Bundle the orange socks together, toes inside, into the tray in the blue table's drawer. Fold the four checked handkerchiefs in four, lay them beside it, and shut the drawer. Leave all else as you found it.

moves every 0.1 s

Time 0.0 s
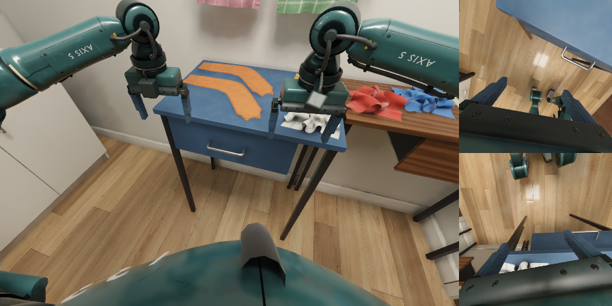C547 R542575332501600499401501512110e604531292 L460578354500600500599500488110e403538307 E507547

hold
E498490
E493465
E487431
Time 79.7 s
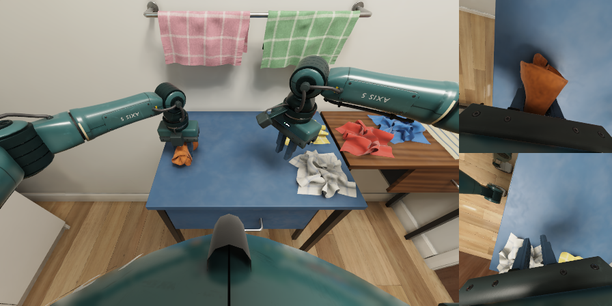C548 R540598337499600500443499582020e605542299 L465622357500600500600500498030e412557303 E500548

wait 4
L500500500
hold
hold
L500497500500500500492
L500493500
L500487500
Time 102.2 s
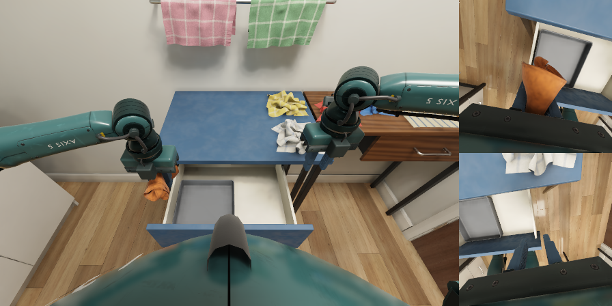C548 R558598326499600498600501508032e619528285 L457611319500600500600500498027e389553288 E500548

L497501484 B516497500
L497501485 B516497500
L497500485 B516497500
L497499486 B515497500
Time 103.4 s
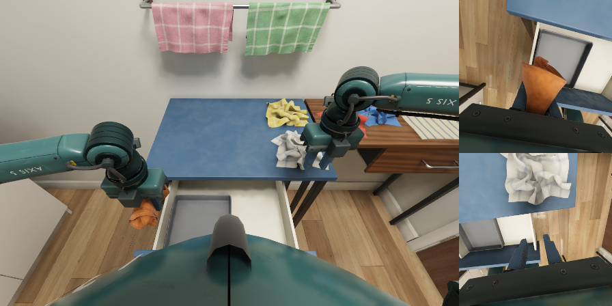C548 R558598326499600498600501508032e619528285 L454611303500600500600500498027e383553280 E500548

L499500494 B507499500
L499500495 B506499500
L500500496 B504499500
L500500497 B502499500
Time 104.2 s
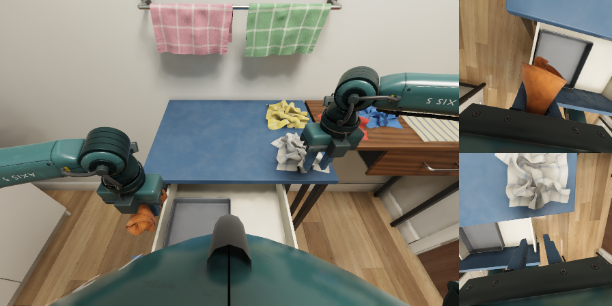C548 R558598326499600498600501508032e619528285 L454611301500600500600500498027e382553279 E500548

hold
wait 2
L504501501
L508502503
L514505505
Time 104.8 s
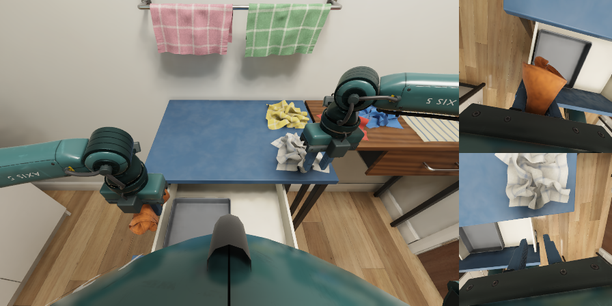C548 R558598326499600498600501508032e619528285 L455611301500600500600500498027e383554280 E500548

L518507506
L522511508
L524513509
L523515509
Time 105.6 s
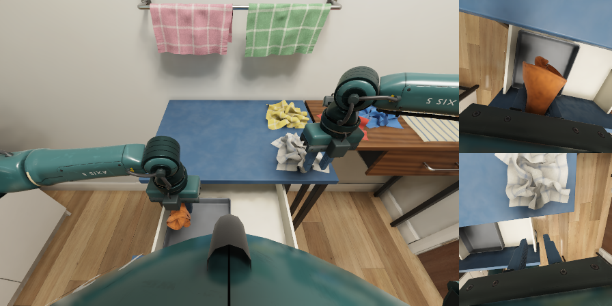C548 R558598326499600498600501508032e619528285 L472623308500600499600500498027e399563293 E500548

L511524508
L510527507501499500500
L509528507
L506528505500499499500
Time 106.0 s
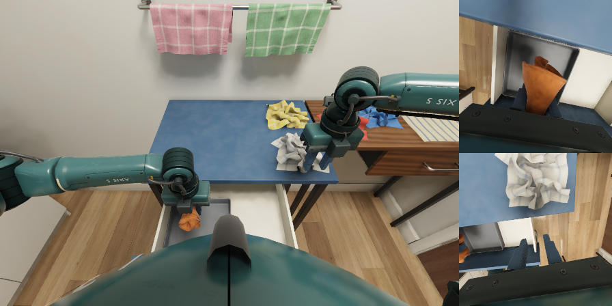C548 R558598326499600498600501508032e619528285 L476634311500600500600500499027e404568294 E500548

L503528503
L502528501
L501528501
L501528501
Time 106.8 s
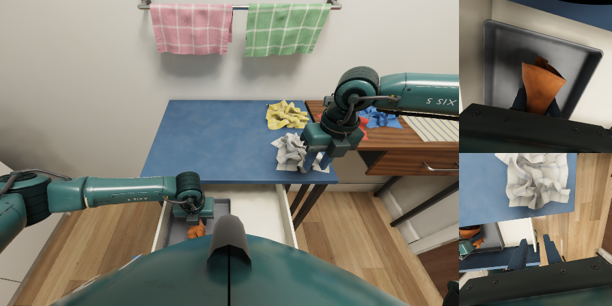C548 R558598326499600498600501508032e619528285 L477656312500600500600500499027e409578292 E500548

L500511500
L500505500
hold
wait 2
L501501500
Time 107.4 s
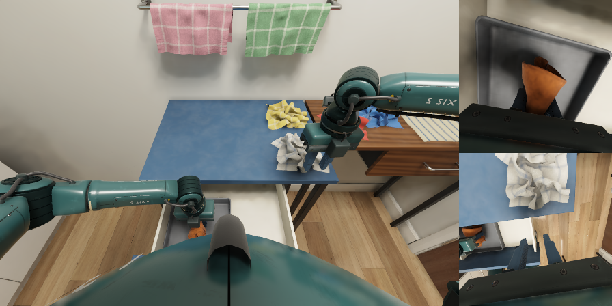C548 R558598326499600498600501508032e619528285 L477659312500600500600500499027e409579291 E500548

L501502500
L500503500
L500504500
L500506500
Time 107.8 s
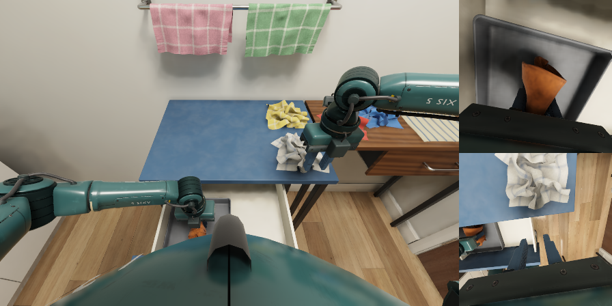C548 R558598326499600498600501508032e619528285 L477661312500600500600500499027e410579291 E500548

L500506500
L500506501
L500506500
L500506500500499501500
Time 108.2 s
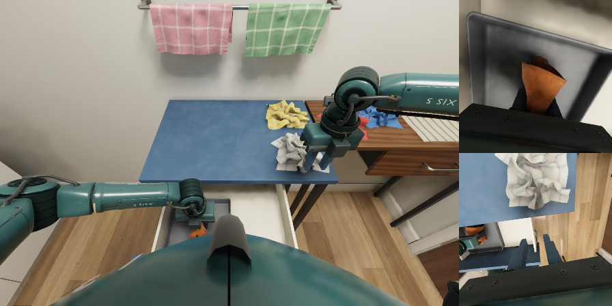C548 R558598326499600498600501508032e619528285 L477663312500600500600500499027e411580291 E500548

L500506500
L500505500
L500500500
hold
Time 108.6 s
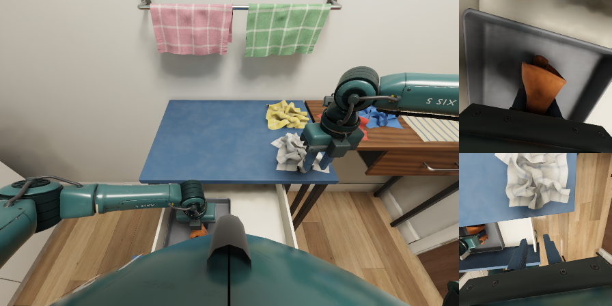C548 R558598326499600498600501508032e619528285 L477664312499600500600501500027e411581291 E500548

hold
hold
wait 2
L500500500500500500540
L500500500500500500540
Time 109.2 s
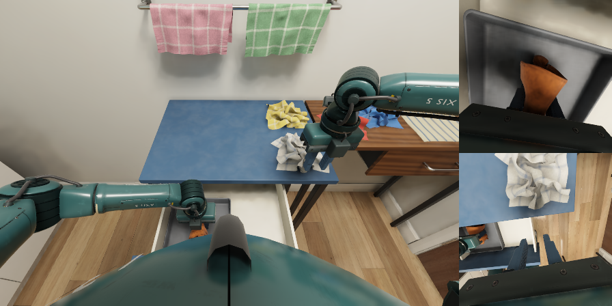C548 R558598326499600498600501508032e619528285 L477664312499600500600501500037e411581291 E500548

L500500500500500500540
L500500500500500500540
L500500500500500500540
L500500500500500500540
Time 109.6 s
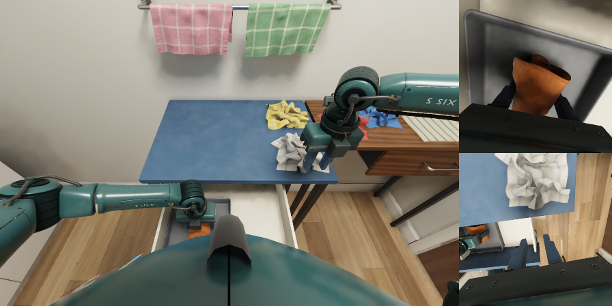C548 R558598326499600498600501508032e619528285 L477664312499600500600501500073e411581291 E500548

L500500500500500500540
L500500500500500500533
hold
hold
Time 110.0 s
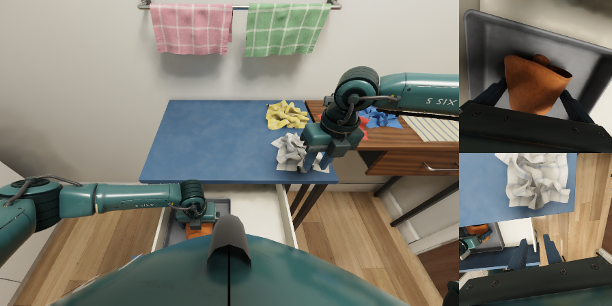C548 R558598326499600498600501508032e619528285 L477664312499600500600501500109e411581291 E500548

hold
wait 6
L500499500
L500499500500501499500
hold
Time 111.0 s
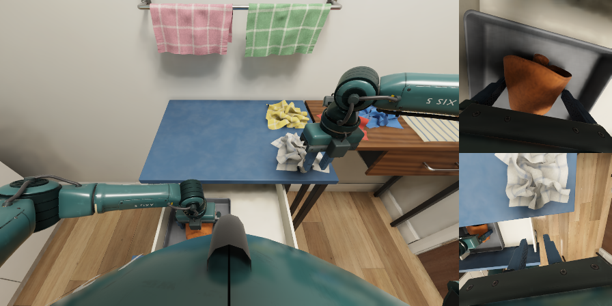C548 R558598326499600498600501508032e619528285 L477664312500600500600500499110e411581291 E500548

hold
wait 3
L500495500
L500489500
L500481500
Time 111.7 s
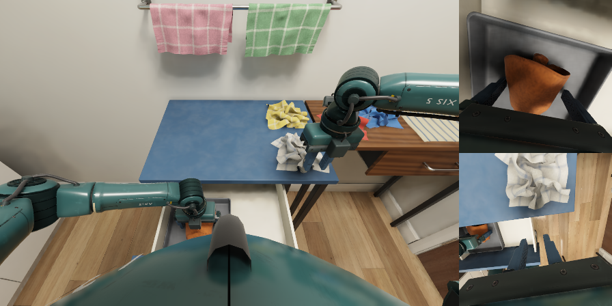C548 R558598326499600498600501508032e619528285 L477662312500600500600500499110e410580291 E500548

L499474500
L499467500
L500463500500499501500
L500461500
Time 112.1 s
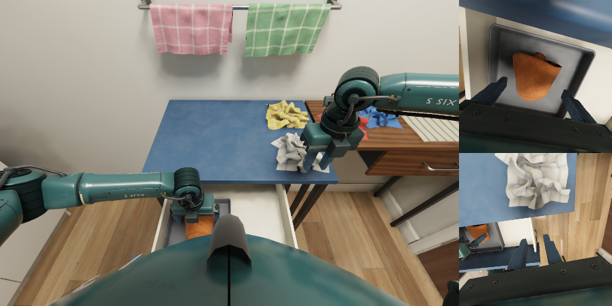C548 R558598326499600498600501508032e619528285 L477649312500600500600500500110e407574293 E500548

L500461500
L500460499
L500461499
L500465499
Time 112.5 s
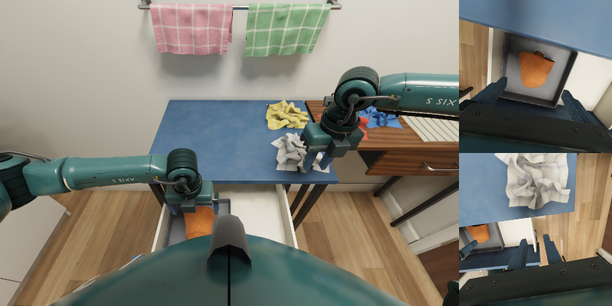C548 R558598326499600498600501508032e619528285 L477632312500600500600500500110e405568295 E500548

L500471500
L500479500
L500486500
L499493500
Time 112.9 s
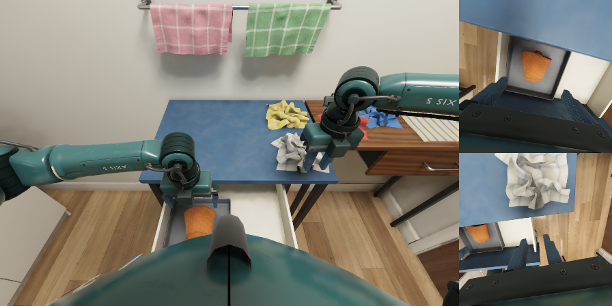C548 R558598326499600498600501508032e619528285 L477623312500600500600500500110e404563296 E500548

hold
hold
hold
B500498500
B500493500
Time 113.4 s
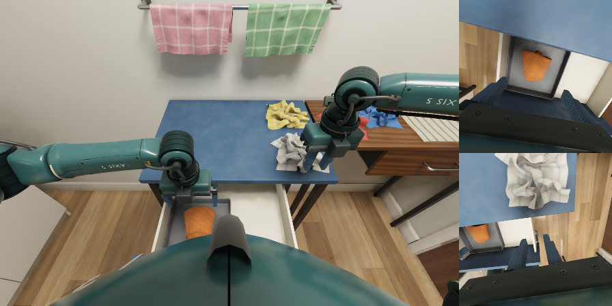C548 R558598326499600498600501508032e619528285 L477622312500600500600500500110e404563297 E500548

B500485500
B500477499
B500471499
B501468499
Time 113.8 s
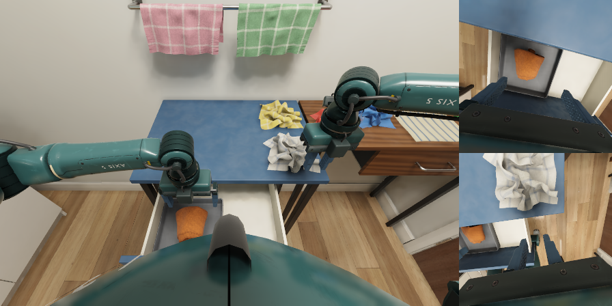C548 R558598326499600498600501508032e619528285 L477622312500600500600500500110e404563296 E500548

B501467500
B500469500
B500472499
B500478499
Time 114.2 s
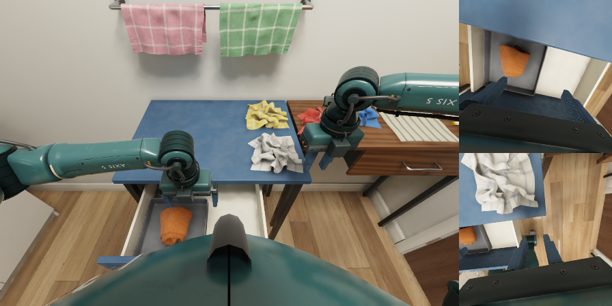C548 R558598326499600498600501508032e618528285 L477622312499600500600501500110e404563297 E500548

L500500500 B500486500
hold
hold
hold
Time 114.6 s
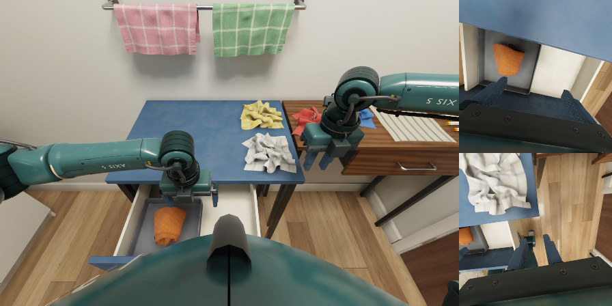C548 R558598326499600498600501508032e619528285 L477622312499600500600501500110e404563297 E500548

hold
hold
R500500500500501500500 L500499500500498500460
R500500500500502500500 L500498501500495500460
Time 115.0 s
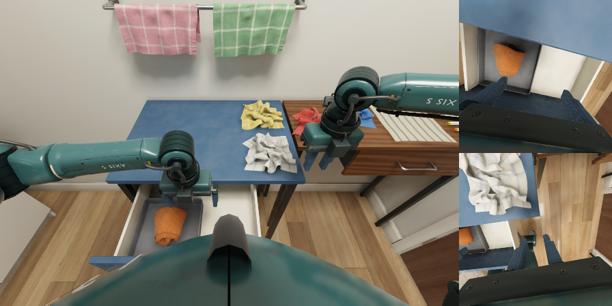C548 R558598326499600498600501508032e619528285 L477622312500600500600500501106e404563297 E500548

R500501501500504500500 L500496501500491500460
R500501501500506500500 L500494501500488500460
R500501501500507500500 L500492502500484500460
R499501501501508500500 L500492503500482500460
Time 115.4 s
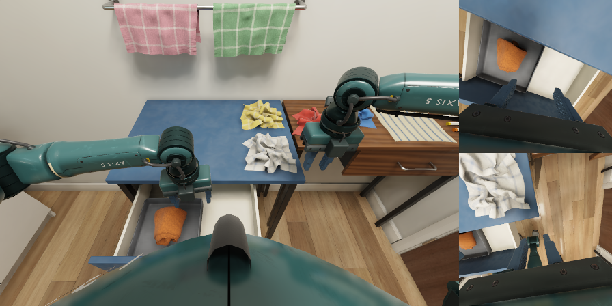C548 R558599326499600498600501500032e619528285 L477620312499600500598501518070e404563297 E500548

R499502501501508500500 L501491503500481500460
R500502501500508500500 L500491502500481500500
R500502501500508500500 L500492503500481500500
R500501501500509500500 L501492503500480500500
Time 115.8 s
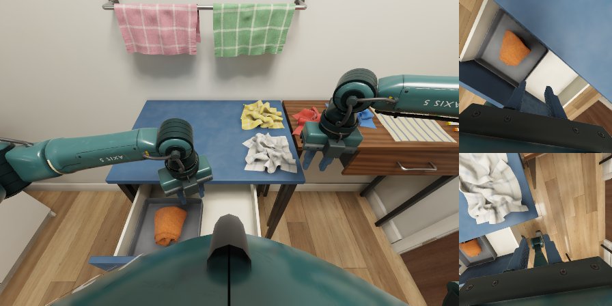C548 R557599326499600499599501489032e618529286 L477616314499600500590500544034e404563297 E500548

R499501501501509500500 L501492503500480500500
R500501502501508500500 L501492503500481500500
R500502502500508500500 L501493503500481500500
R500502502500508500500 L501494503500481500500
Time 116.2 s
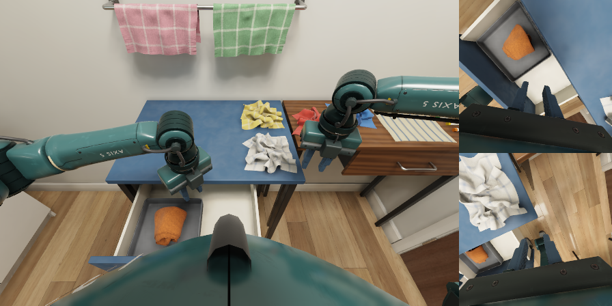C548 R557600327499600500597501476032e618529286 L478613315499600500573501568030e405563298 E500548

R499502502500508501500 L501495503500481499500
R499502502500508501500 L501495503500481499500
R500502502500508500500 L501495503500481500500
R500502502500508500500 L501496504500481500500
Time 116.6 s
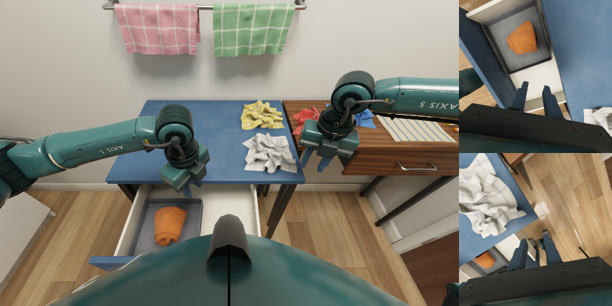C548 R557601328498600500594501465032e618529286 L478611316500600500552500585030e406563298 E500548

R500502502500508500500 L501498504500481500500
R499501502500508500500 L501498503500481500500
R499501502500508500500 L502498503500480500500
R500502502500508501500 L502498504500481500500
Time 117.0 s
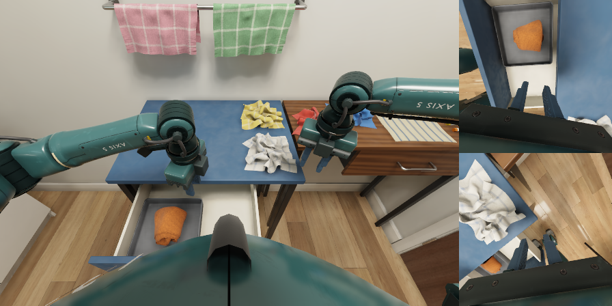C548 R557601329499600500589501454032e618530287 L479610318500600500526500597030e407564298 E500548

R500502502500507501500 L503499504500481500500
R500502503500507501500 L504499504500481500500
R499502503500508500500e498497502 L505498504501481500500
R499502502500508500500 L505498504501481499500
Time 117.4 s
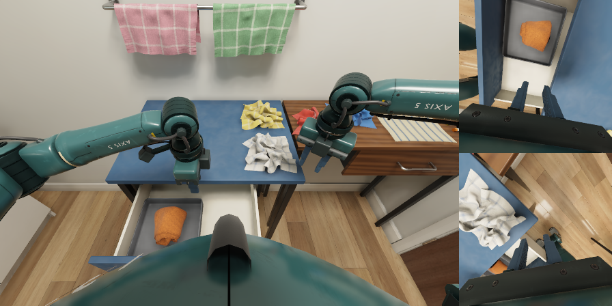C548 R557602330497600500583502445032e617530287 L480609319500600500498500600030e409565299 E500548

R500501503500507500500 L506499504500480499500
R500502503500507501500 L507499504499480500500
R500502503499508501500 L507499504500481500500
R500502503499508501500 L507499505500481499500e504493505
